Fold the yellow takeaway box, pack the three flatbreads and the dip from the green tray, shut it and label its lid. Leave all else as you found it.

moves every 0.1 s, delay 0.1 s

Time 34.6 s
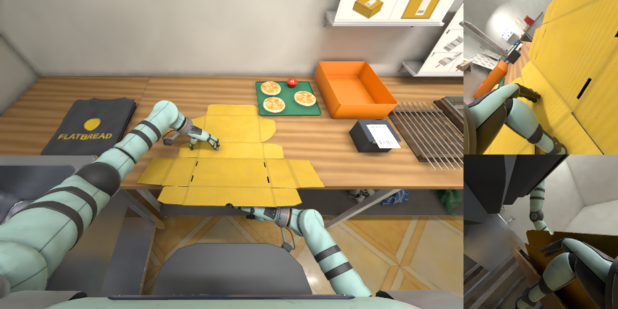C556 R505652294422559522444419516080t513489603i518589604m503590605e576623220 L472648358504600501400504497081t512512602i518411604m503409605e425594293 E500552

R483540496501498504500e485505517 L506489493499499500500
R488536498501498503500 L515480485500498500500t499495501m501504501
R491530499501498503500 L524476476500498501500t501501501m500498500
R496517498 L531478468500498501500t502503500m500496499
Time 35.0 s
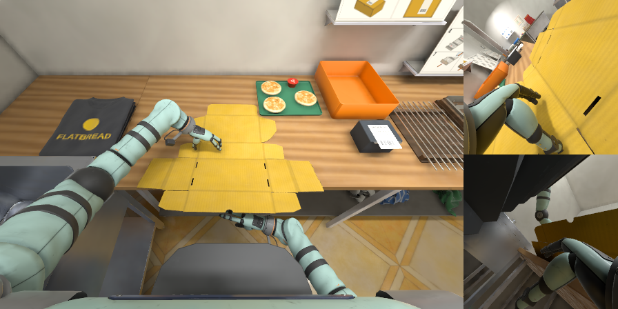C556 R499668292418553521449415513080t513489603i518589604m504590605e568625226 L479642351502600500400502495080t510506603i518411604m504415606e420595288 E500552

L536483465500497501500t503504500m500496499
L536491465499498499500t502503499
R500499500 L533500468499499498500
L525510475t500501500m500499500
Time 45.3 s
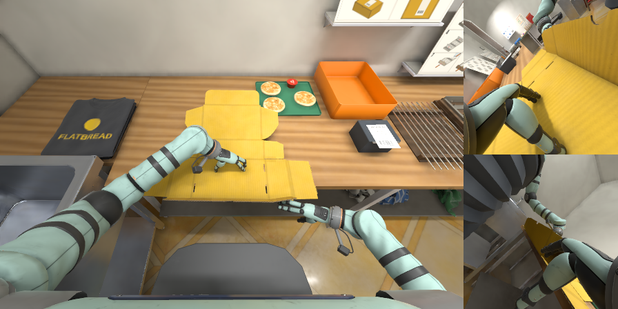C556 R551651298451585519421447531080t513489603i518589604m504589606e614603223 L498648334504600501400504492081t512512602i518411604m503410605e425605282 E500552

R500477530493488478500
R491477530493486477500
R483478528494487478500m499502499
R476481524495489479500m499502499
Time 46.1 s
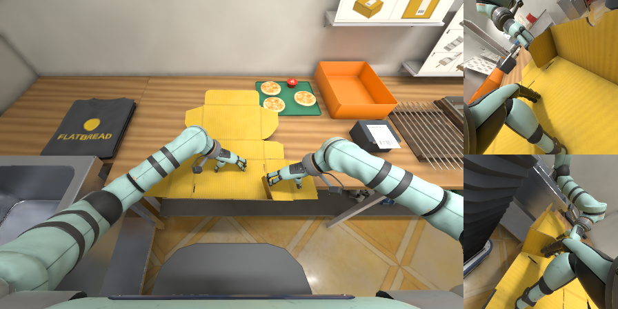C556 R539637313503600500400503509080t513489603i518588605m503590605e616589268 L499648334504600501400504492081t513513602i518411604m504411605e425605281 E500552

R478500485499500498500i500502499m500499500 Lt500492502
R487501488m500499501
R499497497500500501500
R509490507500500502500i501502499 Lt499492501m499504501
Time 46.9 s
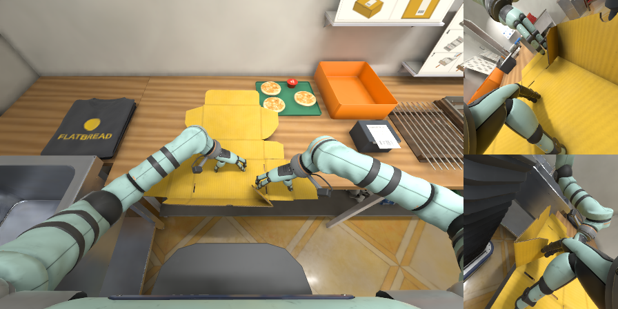C556 R534634310503600499401503510080t513489603i518590604m503590605e616589270 L499648334504600501400504492081t513512602i518411604m503410605e425605281 E500552

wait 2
Ri500499500
Lt499492502
R505492502500500502500t500505501i500491502m500495500e504499495
R515478507501502506500t500510502i500486502m500489500
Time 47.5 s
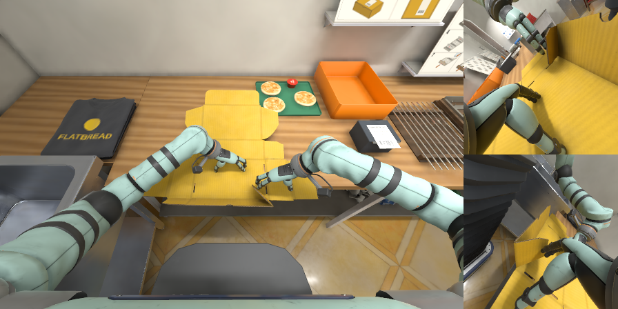C556 R535633310502600499401502510080t513490603i518588604m503589605e616588269 L499648334504600501400504492081t513513602i518411604m503410605e425605281 E500552

R522471514502504510500t500512501i500484501m500489500
R523475522502506514500t500513500i500489500m500489500
R520485532503508517500t500510500i500497500m500490500
R516496542505510518500t500503500i500498500m500495500 Lm500504502
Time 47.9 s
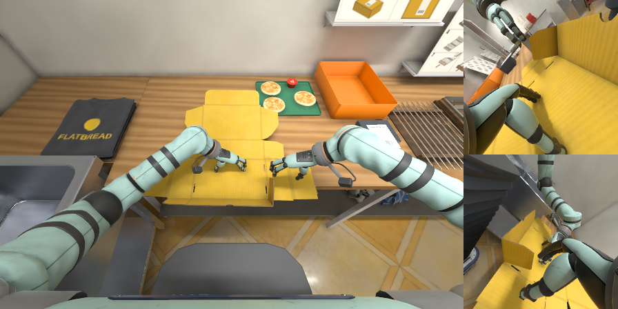C556 R543623320482598503403482518056t513505605i518572606m503575605e622585263 L499648334504600501400504492081t512513602i518411604m503410605e425605281 E500552

R514505549506511519500t500501500i500500499m500499500
R513509551506511519500t500508500i500494500m500499500
R513512551506513518500t500501500i500499500m500498500
R512516549507515517500t500506500i500495500m500497500 Lt500492501
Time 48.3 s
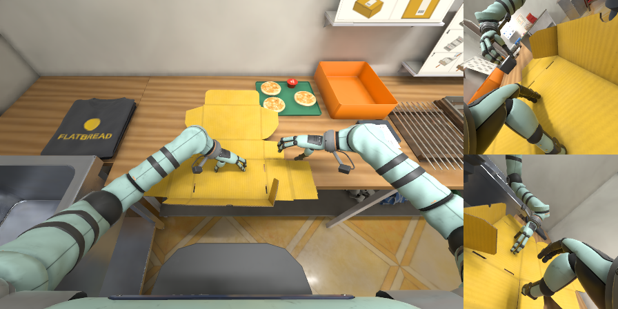C556 R548626341457589516417454531048t513510605i518569605m504573605e614596263 L499648334504600501400504492081t513513602i518411604m503410605e425605281 E500552

R512519548508516515500t500498500i500502500m500498500
R513520548508517514500
R510518538507514511500
R504510519504508505500
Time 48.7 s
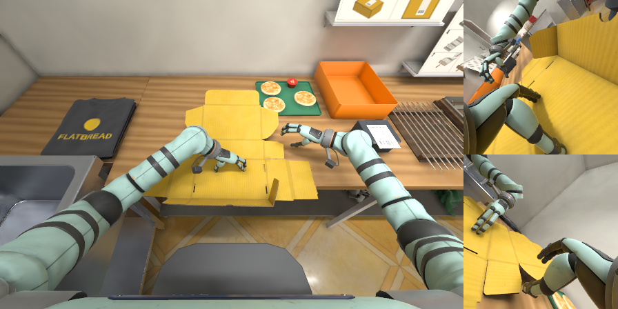C556 R553634361444575535437434541050t513508605i518571605m504571605e599606268 L499648334504600501400504492081t513512602i518411604m504410605e425605281 E500552

hold
Lm499505501
R500500500500501500500
R500500501 Lt499492502
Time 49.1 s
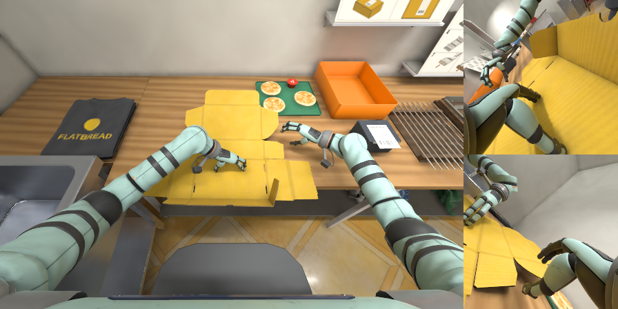C556 R553634362445575537438433542050t513508605i518571605m504571605e598607268 L498648334504600501400504492081t513512602i518411604m504410605e425605281 E500552

hold
hold
R499501501
R497512503 Lt499491502
R495522506
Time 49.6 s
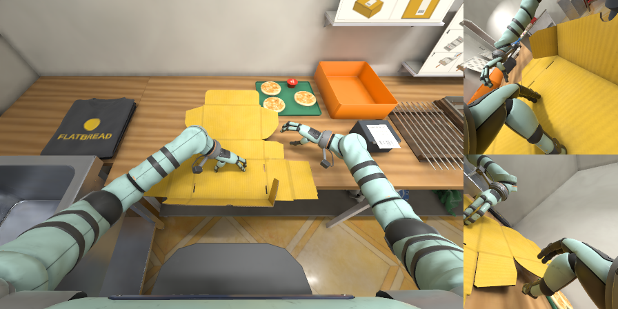C556 R553635363445574538439433542050t513508605i518571605m504571605e596607268 L499648334504600501400504492081t513513602i518411604m503410605e425605281 E500552

R490521507
R486516505 Lt499491502
R483507502
R482499500500498499500
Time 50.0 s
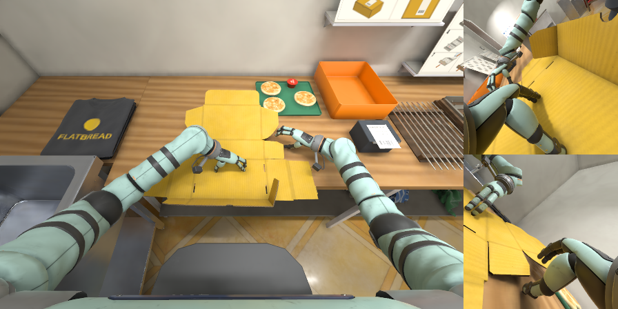C556 R548643365444574537439433542048t513510605i518571605m504571605e590609271 L499648334504600501400504492081t513513602i518411604m503410605e425605281 E500552

R484493497499496499500
R487486495499493499500t500498500
R487480492499490498500t501500500
R486476490498487497500t502501500
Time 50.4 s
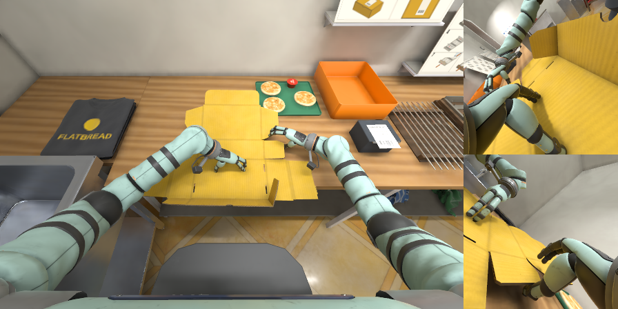C556 R542640363443576532434435537052t511506605i518571605m504571605e591608272 L498648334504600501400504492081t513513602i518411604m503411605e424605281 E500552

R481476489497485495500t502502500
R476479491497484493500t502502500
R470486493496485490500t502502500
R466492495496487488500t501503500
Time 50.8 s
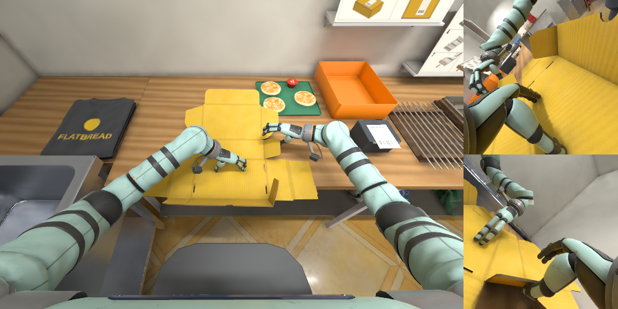C556 R533631358445582517422443524052t512506604i518571605m504571605e593601279 L499648334504600501400504492081t513513602i518411604m503410605e425605281 E500552

R465499499496491487500
R465506503496495486500
R468513505497498486500
R473517506498499487500t501503500
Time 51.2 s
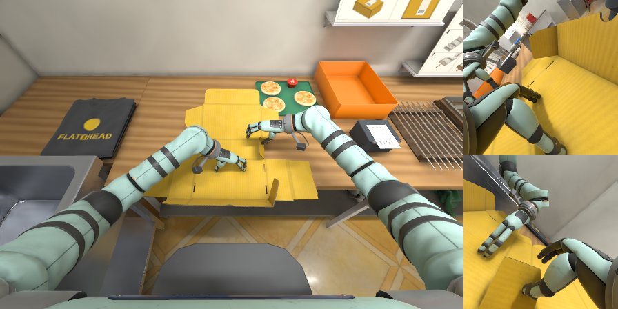C556 R518632357462592506409461517051t513507604i518571605m504571605e586596289 L499648334504600501400504492081t513513602i518411604m503410605e425605281 E500552

R481516505498500490500
R489511504499501493500
R499500501500500499500 Lm499504502
R509489497501500505500
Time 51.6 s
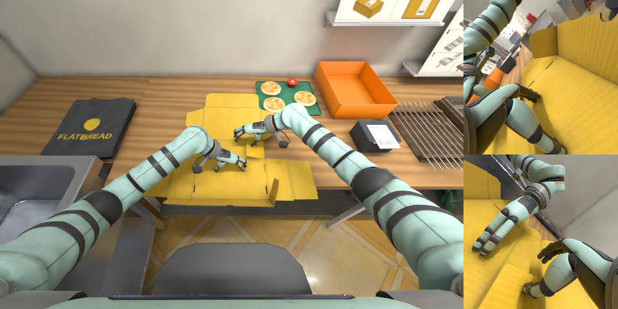C556 R512639358474597504405474517049t513509604i518571605m504571605e581595292 L499648334504600501400504492081t513512602i518411604m503410605e425605281 E500552

R518482495502500510500e522503488
R522480495503500512500
R516487497502500508500t500499500 Lt499492501
R506495499t499499500 Lm500505502
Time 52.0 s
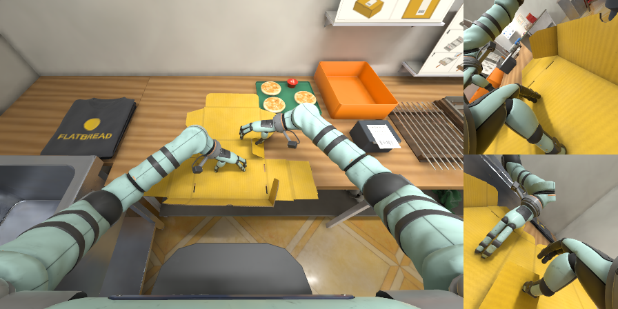C556 R519631357462592507409461516048t514510604i518571605m504571605e589596288 L499648334504600501400504492081t513512602i518411604m503410605e425605281 E500552

Rt499498500
hold
Lt499493501
Lm499506501
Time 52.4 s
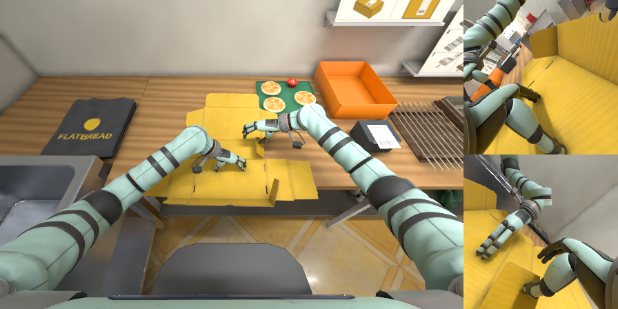C556 R519631356461592507410460516050t513508604i518571605m504571605e589596288 L499648334504600501400504492081t513512602i518411604m504409606e425605281 E500552

hold
Rm500501500
R504491496t500494500i500506500m500506500
R509478489499501501500t500488500i500511500m500512500
